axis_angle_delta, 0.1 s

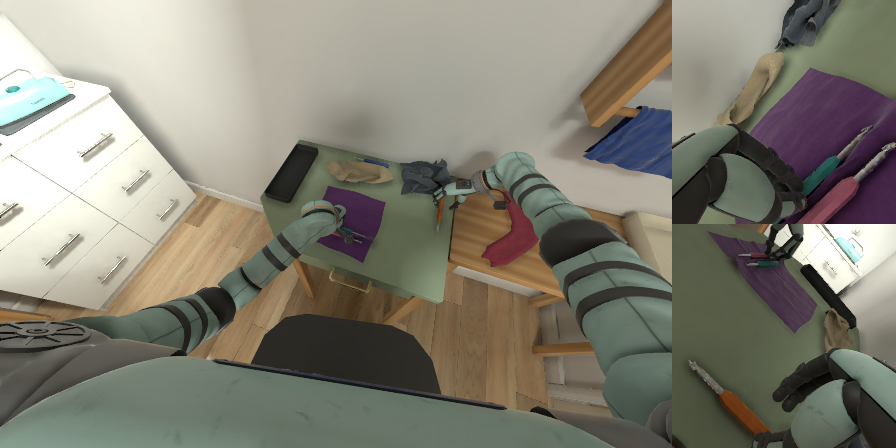R 581 -278 802, 0 1 -100, 20 98 0, 30, tips 13 18 105, 17 61 105, 4 60 105. L 466 55 792, 0 0 -100, -97 23 0, 0, tips 13 -32 104, 18 -44 105, 4 -46 105. Base. Camera 108 9 1398, 51 8 -85, 13 -99 -1

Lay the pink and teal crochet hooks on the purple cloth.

right position: 0.0 0.0 0.0; thumb: 0.0 0.0 0.0; index: 0.0 -0.1 0.0; middle: 0.0 0.0 0.0
left position: -0.3 0.1 0.0; rotation: -0.24 -0.97 0.00 4.0; gripper: 2.1; thumb: 0.0 1.1 0.0; index: 0.0 -1.3 0.0; middle: 0.0 -1.1 0.0
